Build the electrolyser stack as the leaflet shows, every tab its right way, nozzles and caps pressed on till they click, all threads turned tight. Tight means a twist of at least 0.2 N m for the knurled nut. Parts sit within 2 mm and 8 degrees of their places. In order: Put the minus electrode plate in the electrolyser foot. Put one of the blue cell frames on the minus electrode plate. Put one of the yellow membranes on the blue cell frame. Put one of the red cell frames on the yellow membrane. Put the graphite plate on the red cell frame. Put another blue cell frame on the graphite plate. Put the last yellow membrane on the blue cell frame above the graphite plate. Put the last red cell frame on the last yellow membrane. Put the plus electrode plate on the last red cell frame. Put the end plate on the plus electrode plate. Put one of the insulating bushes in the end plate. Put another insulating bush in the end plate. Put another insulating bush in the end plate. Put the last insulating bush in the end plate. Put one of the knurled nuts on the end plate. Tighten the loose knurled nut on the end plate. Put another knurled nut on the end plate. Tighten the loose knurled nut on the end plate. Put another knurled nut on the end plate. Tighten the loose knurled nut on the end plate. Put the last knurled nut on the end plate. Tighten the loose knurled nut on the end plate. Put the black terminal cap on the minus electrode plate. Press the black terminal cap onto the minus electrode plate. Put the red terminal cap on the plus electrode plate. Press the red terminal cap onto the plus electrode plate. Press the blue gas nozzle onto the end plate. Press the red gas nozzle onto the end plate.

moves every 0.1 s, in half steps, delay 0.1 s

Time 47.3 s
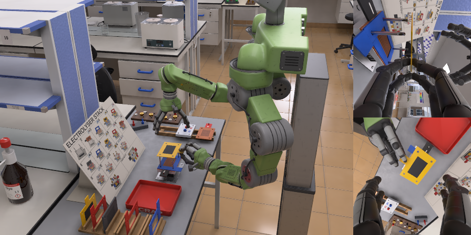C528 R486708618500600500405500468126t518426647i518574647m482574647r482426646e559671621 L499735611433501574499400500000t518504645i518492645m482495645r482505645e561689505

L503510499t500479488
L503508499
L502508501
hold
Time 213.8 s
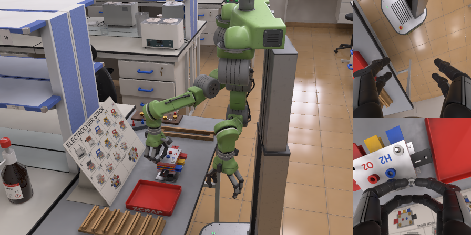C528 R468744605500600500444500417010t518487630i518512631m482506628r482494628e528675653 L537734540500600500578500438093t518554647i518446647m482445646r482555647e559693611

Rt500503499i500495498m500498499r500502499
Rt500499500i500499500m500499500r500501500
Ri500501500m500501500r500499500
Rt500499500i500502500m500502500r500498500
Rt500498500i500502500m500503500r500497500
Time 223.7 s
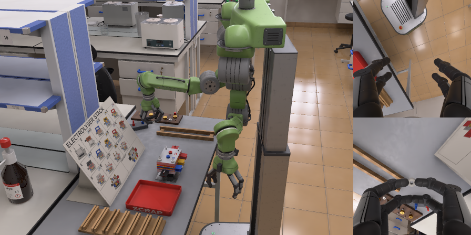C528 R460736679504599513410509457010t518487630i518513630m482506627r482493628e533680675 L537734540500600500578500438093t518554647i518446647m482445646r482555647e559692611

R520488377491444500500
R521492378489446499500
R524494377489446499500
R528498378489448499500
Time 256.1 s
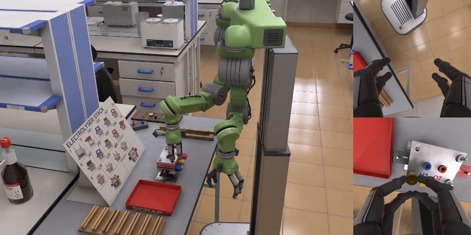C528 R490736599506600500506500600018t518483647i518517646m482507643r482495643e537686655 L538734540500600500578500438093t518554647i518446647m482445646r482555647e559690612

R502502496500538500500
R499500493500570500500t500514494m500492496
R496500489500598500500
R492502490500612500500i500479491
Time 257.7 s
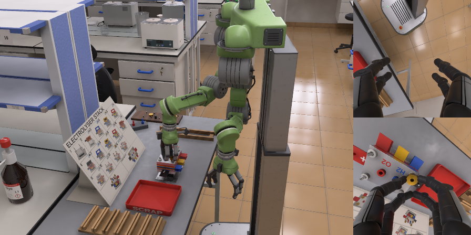C528 R481736598493600499520500402018t518483647i518517646m482507642r482496643e538678656 L537734540500600500578500438093t518554647i518446647m482445646r482555647e559690612

R503500517500612500500t500514494m500491496r500509495
R508500517500612500500e502492501
R510500516500614500500e502500501
R512500512500614500500e502504501
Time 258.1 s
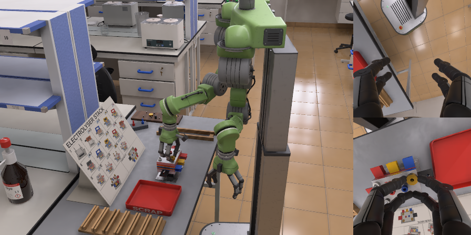C528 R482736601495600504441500420018t518483646i518517646m482507643r482495643e538674656 L537734540500600500578500438093t518554647i518446647m482445646r482555647e559690612

R515500511500614500500e502502501
R516500508500614500500e500500500
R515500505500614500500e500500500
R517500501500612500500e500500500
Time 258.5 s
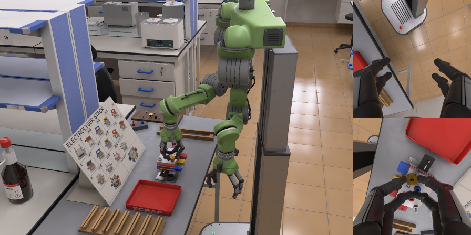C528 R485736603499600506400500490018t518483647i518517646m482507643r482495643e538675656 L537734540500600500578500438093t518554647i518446647m482445646r482555647e559690612

R517500497500614500500e500500500
R516500494500614500500t500516493i499476489m500490495r500511494e500498500
R513500491500614500500e500498500
R511500490500614500500e498496499
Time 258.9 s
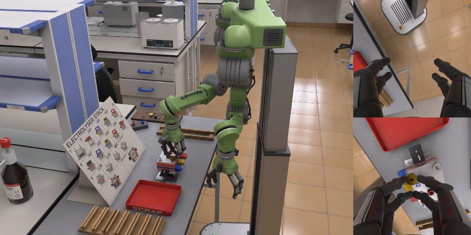C528 R489736602504600505426500567018t518483647i518517646m482507643r482496642e538675656 L537734540500600500578500438093t518554647i518446647m482445646r482555647e559690612

R510500489500606500500e500494500
R505500494500568500500
Rt501517493i499476489m500489494r500512494
R502500501500504500500
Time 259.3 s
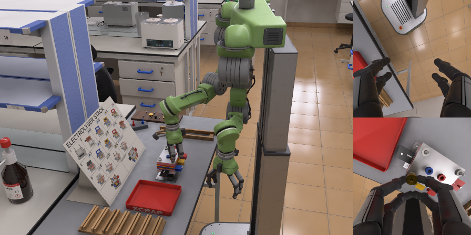C528 R490736600506600502478500598018t518483646i518517646m482507642r482496642e538673656 L537734540500600500578500438093t518554647i518446647m482445646r482555647e559690612

hold
Rt500513495i499481492m500492496r500509495
R501498503500494500500t500504499i500493498m500497499r500503499
R501498503500488500500t500499500i500501500m500501500r500499500
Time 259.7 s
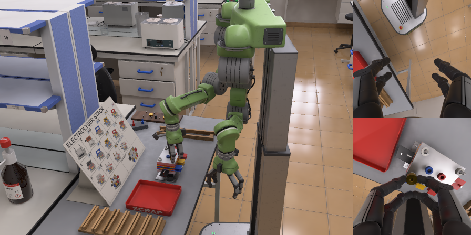C528 R490736600506600502478500598018t519482647i518517646m482507642r482496642e538673656 L537734540500600500578500438093t518554647i518446647m482445646r482555647e559690612

R500498504498476499500t500499500m500501500r500499500
R499498506500460500500t500499500i500502500m500502500r500498500
R491500505500428500500t500498500i500502500m500502500r500498500
R485500504500398500500t500497500i500502500m500502500r500497500
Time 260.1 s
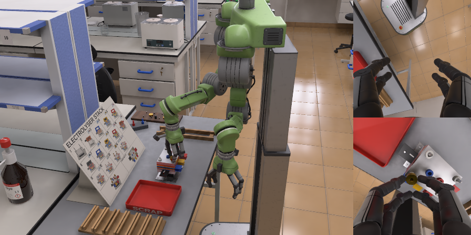C528 R489736601506600504447500585024t519480647i518520647m482509643r482493643e538674655 L537734540500600500578500438093t518554647i518446647m482445646r482555647e559690612

R485500504500382500500r500498500
R488498503500378500500t500500499m500506502r500491502e498522495
R490498502500378500500m500508503r500490503
R493498501500380500500t500501500m500508503r500490503
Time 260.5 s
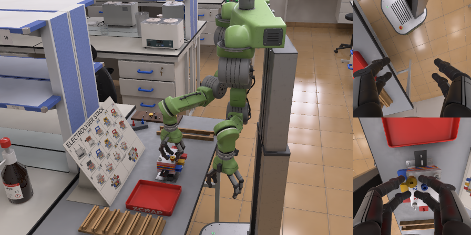C528 R486736601502600507403500524027t519478647i518521647m482513644r482488644e537677654 L537734540500600500578500438093t518554647i518446647m482445646r482555647e559690612

R494498499500380500500m500506502
R494500499500378500500r500496501
R493500497500378500500
R494500495500380500500
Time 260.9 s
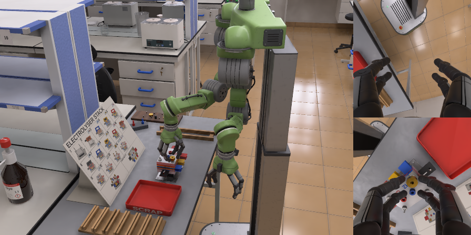C528 R484736601496600505420500440026t519479647i518521647m482520646r482480646e538682655 L537734540500600500578500438093t518554647i518446647m482445646r482555647e559690611

R497500492499380502500m500501500
R499500493499378502500
R502500492500378500500
R502498492502380501500
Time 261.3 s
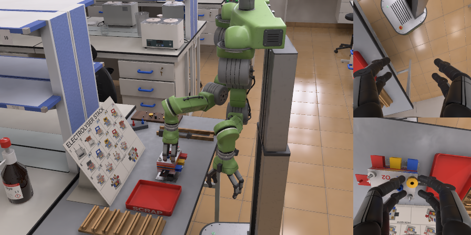C528 R483736599493600500496500400026t519479647i518521647m482521646r482479646e538686656 L537734540500600500578500438093t518554647i518446647m482445646r482555647e559690611

R503498493500378500500
R507500494500378500500
R509500495500380500500
R509498495500380500500
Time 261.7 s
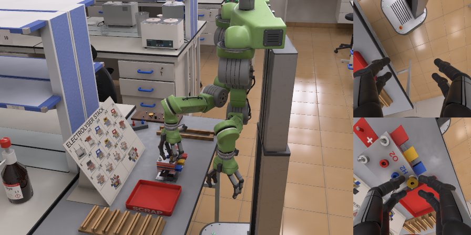C528 R484736597496600494582500443026t519479647i518521647m482521646r482479646e538690656 L537734540500600500578500438093t518554647i518446647m482445646r482555647e559690611

R510498498500378500500
R511500501500378500500
R510500502500378500500
R509498504500380500500
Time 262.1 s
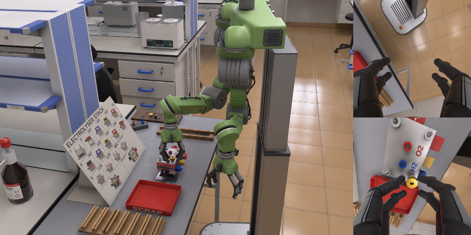C528 R486736597501600493598500518026t519479647i518521647m482521646r482479646e537691655 L537734540500600500578500438093t518554647i518446647m482445646r482555647e559690611

R509498504500380500500
R510500507500380500500
R515498507500378500500
R518498508500386500500
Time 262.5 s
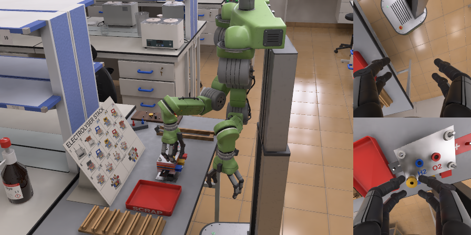C528 R489736598507600498538500593026t519479647i518521647m482521646r482479646e536693654 L537734540500600500578500438093t518554647i518446647m482445646r482555647e559690611

R513498506500428500500
R507500503500474500500
hold
hold
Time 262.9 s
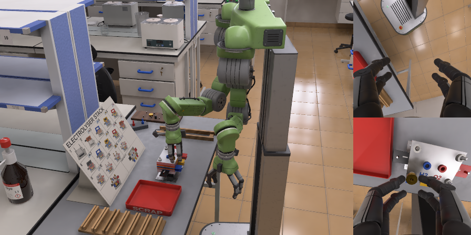C528 R490736599507600500506500600026t519479647i518521647m482521646r482479646e536694653 L537734540500600500578500438093t518554647i518446647m482445646r482555647e559690611

R500500500500506500500t500503500i500497500m500498500r500502500
R500500500500510500500t500506500i500495500m500496500r500504500
R500500500500516500500i500495500r500504500
R501500498500530500500t500500499i500500499m500496500r500504500
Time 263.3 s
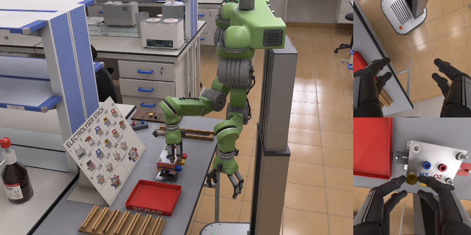C528 R490736598507600499511500599022t519481647i518519647m482518646r482482646e536694653 L537734540500600500578500438093t518554647i518446647m482445646r482555647e559690611

R499500493500562500500t500500499i500500499m500496500r500504500
R496500489499594502500t500511496i500486495m500489496r500511496
R492498488499610502500t500520492i500474489m500478489r500522489
R490498489498614499500t500527487i500464481m500470482r500530482
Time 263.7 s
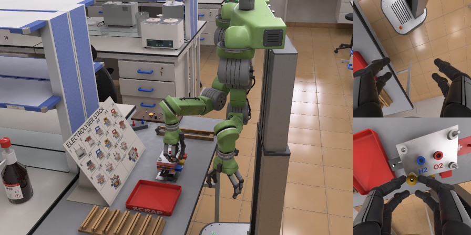C528 R489736596505600496559500580020t519482647i518518646m482511644r482489645e536692654 L537734540500600500578500438093t518554647i518446647m482445646r482555647e559690611

R488498492498614499500t500525488i500466482m500479488r500521487
R487498494500614500500t500523489i500467483m500482490r500518490
R486498496500614500500t500522491i500469485m500484492r500516492
R487498500499614502500t500521491i500470486m500485492
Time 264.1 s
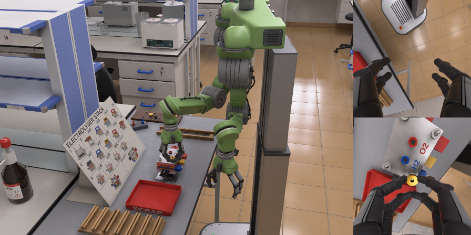C528 R486736595500600493600500499018t519484646i518517646m482505641r482495642e537689654 L537734540500600500578500438093t518554647i518446647m482445646r482555647e559690611

R485498504499614502500t500520491r500515492e502496501
R486498507500614500500i500472487m500487493r500514493
R487498509500614500500t500518492i500473488m500488494r500512494
R490500511500612500500i500474489m500489495
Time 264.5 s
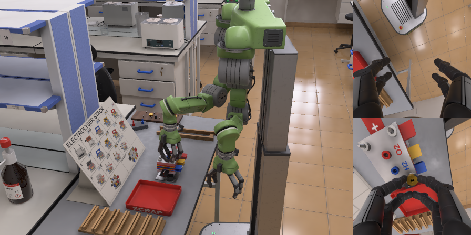C528 R483736596495600495566500425018t519484646i518518646m482505642r482495642e537688655 L538734540500600500578500438093t518554647i518446647m482445646r482555647e559690611

R491500514500614500500t499517493i500474489m500490495r500511495
R495498515500614500500i500475489r500510495
R497498516500614500500t499516493m500490495
R499500517500614500500i500476490m500491496
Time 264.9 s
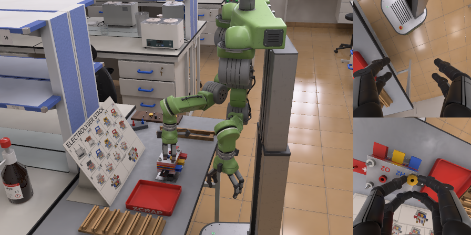C528 R482736599493600500489500401018t518483647i518518646m482506642r482494642e537684655 L538734540500600500578500438093t518554647i518446647m482445646r482555647e559690611

R503500517500614500500r500509496e502486501
R506500516502614501500i500477490e502488501
R509500515502614501500
R512500512500614500500
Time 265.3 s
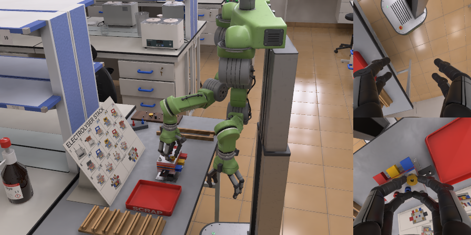C528 R483736602496600506418500442018t518483647i518518646m482506642r482494642e538680655 L538734540500600500578500438093t518554647i518446647m482445646r482555647e559690612

R513500510500614500500
R515500507500614500500
R515500505500614500500
R517500501500614500500e500492500
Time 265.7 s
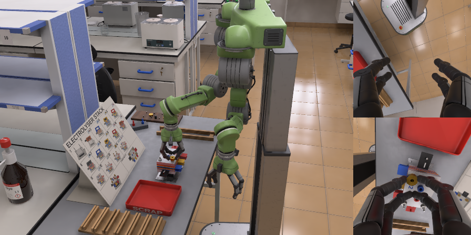C528 R487736603501600506402500522018t518483647i518517646m482506642r482494642e538675656 L538734540500600500578500438093t518554647i518446647m482445646r482555647e559690612

R514500498501614498500e500500500
R513500495501614498500e498502499
R512500492500614500500e500496500
R510500492500606500500
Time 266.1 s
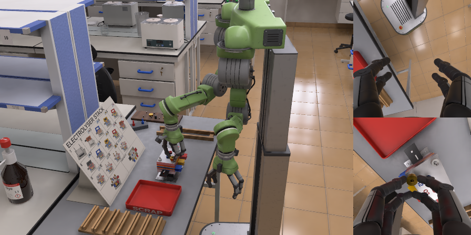C528 R489736601505600504442500582018t518483647i518517646m482506642r482494642e538675655 L537734540500600500578500438093t518554647i518446647m482445646r482555647e559690611

R507500494500568500500
hold
hold
R505500504
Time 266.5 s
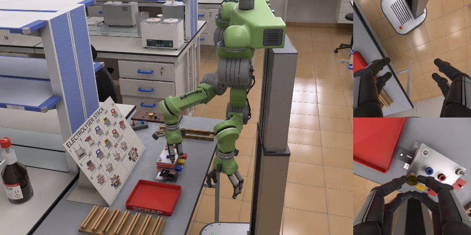C528 R490736600506600501479500598018t518483647i518517646m482506642r482494642e538673656 L537734540500600500578500438093t518554647i518446647m482445646r482555647e559690612

hold
Rt500512495i499483493m500493497r500507497
R505500504501494498500t500504499i500494498m500498499r500502499
R504500506501486498500t500499500i500501500m500501500r500499500
R503500508500474500500t500499500i500501500m500501500r500499500
R501500507500458500500t500499500i500502500m500502500r500498500
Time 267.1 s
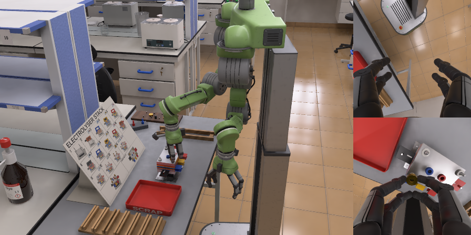C528 R490736600507600502475500597021t518481647i518518646m482507643r482493643e538673656 L537734540500600500578500438093t518554647i518446647m482445646r482555647e559690612

R493500506500426500500t500499500i500502500m500502500r500498500
R485500504500398500500t500498499i500503500m500503500r500497500
R483500503500382500500t500499499e493522492
R488500503500378500500i500501500m500507502r500493502
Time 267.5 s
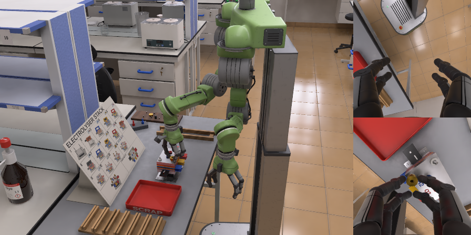C528 R488736601505600504431500573025t518479647i518521647m482509643r482491643e537675655 L538734540500600500578500438093t518554647i518446647m482445646r482555647e559690612

R492498503500378500500i500499500m500508503r500492503
R493498501499380502500i500499500m500508503r500492503
R494500499500380500500m500506502r500494502
R494500499500380500500m500504501r500496501
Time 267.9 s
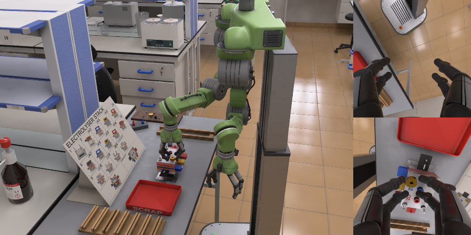C528 R485737601499600506402500481026t518479646i518521647m482517646r482483646e537681654 L537734540500600500578500438093t518554647i518446647m482445646r482555647e559691611

R493498497500378500500
R495500496500378500500
R497500492499378502500
R499500493499380502500
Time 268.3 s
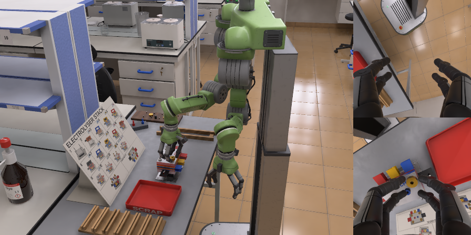C528 R484736600495600504444500417026t518479646i518521647m482520646r482480646e538685655 L537734540500600500578500438093t518554647i518446647m482445646r482555647e559691611

R501500494502380501500
R502498492502378501500
R504498491500378500500
R506500492500378500500r500499500
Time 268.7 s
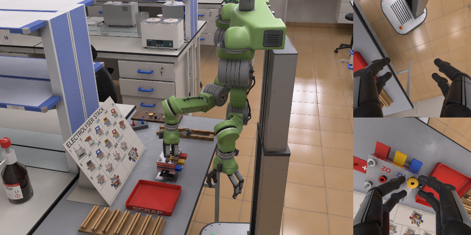C528 R483736598493600498529500404026t518479646i518521647m482520646r482480646e538688656 L537734540500600500578500438093t518554647i518446647m482445646r482555647e559691611

R507500494500378500500
R509498495500380500500
R512498499500380500500
R511500501500380500500
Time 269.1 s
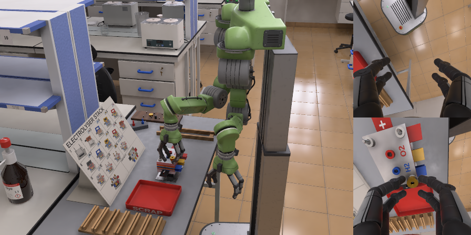C528 R485736597497600493593500463026t518479646i518521647m482520646r482479646e538691656 L537734540500600500578500438093t518554647i518446647m482445646r482555647e559691611

R510500502500378500500
R509498504500378500500
R508498506500380500500
R510500507500380500500
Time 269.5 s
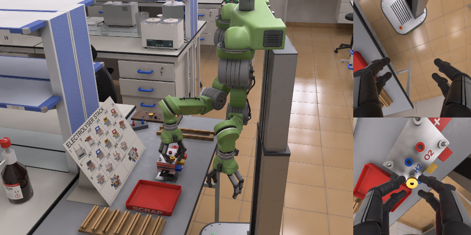C528 R487736597504600494587500549026t518479646i518521647m482520646r482479646e536693655 L537734540500600500578500438093t518554647i518446647m482445646r482555647e559691611

R515498507499378502500
R518498508500386500500
R515498507500428500500
hold
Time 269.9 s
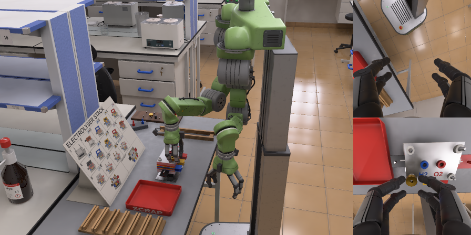C528 R490736598507600499512500599026t518479646i518521647m482520646r482479646e536694654 L537734540500600500578500438093t518554647i518446647m482445646r482555647e559691611

hold
hold
R500500500500504500500t500504500i500495500m500496500r500504500
R500500500500508500500
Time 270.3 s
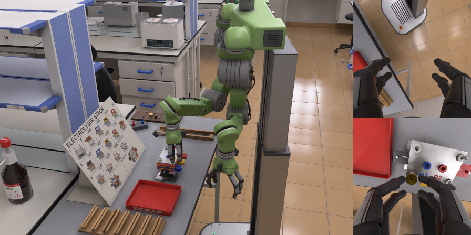C528 R490736599507600499507500600026t518479646i518521647m482520646r482479646e536694654 L537734540500600500578500438093t518554647i518446647m482445646r482555647e559691611

R501500498500516500500t500504500i500495500r500504500
R501500498500528500500t500499500i500500499m500496500r500504500
R499500493500562500500t500501500i500497499m500499500r500501500
R494500489500594500500t500510496i500484494m500487495r500513495
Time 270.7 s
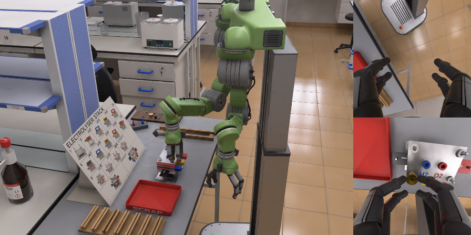C528 R490736598507600498525500597022t518480647i518519647m482516646r482484646e536693654 L537734540500600500578500438093t518554647i518446647m482445646r482555647e559691611

R492500488500610500500t500521492i500472488m500476488r500525488
R490498489500614500500t500525487i500464480m500470482r500531482
R489498490500614500500t501524489i500466482m500479488r500521488
R487498494499614502500i500466483m500481490r500519490
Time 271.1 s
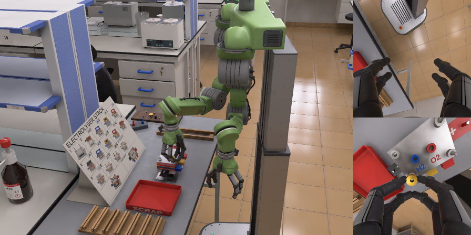C528 R488737595504600494587499549018t518483646i518517646m482505641r482495642e536691654 L537734540500600500578500438093t518554647i518446647m482445646r482555647e559691611

R486498498499614502500t501521491i500468484m500482491r500518491
R484498501500614500500i500468485m500483491r500517491
R485498504500614500500t500520491i500469485m500484491r500516491e500494500
R485498509500612500500t499519492i500470486m500485492r500515492
